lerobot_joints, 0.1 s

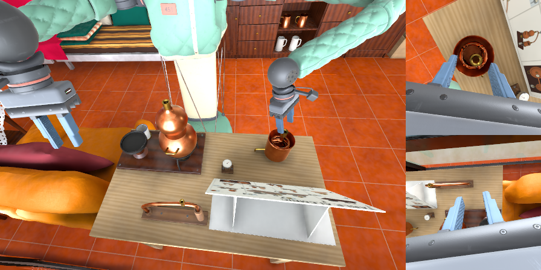R joints 88 45 -71 109 -103 96 56, 800 -177 443, 34 3 -94, 9 -100 0, 34. L joints 85 75 -100 135 -120 87 111, 567 394 183, 21 24 -95, 74 -67 0, 56. Torso joints 709. Camera 1022 148 762, -58 -8 -81, -3 100 -8
{"right_j1.pos": 88.1, "right_j2.pos": 44.9, "right_j3.pos": -71.4, "right_j4.pos": 108.9, "right_j5.pos": -103.5, "right_j6.pos": 95.7, "right_j7.pos": 56.0, "right_grip.pos": 31, "left_j1.pos": 84.9, "left_j2.pos": 74.8, "left_j3.pos": -100.2, "left_j4.pos": 134.9, "left_j5.pos": -119.7, "left_j6.pos": 86.8, "left_j7.pos": 111.3, "left_grip.pos": 51, "t1.pos": 709.4}

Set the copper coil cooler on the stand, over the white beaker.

{"right_j1.pos": 88.1, "right_j2.pos": 44.9, "right_j3.pos": -71.4, "right_j4.pos": 108.9, "right_j5.pos": -103.5, "right_j6.pos": 95.7, "right_j7.pos": 56.0, "right_grip.pos": 31, "left_j1.pos": 84.7, "left_j2.pos": 74.6, "left_j3.pos": -100.2, "left_j4.pos": 134.7, "left_j5.pos": -119.9, "left_j6.pos": 86.7, "left_j7.pos": 111.5, "left_grip.pos": 51, "t1.pos": 709.4}
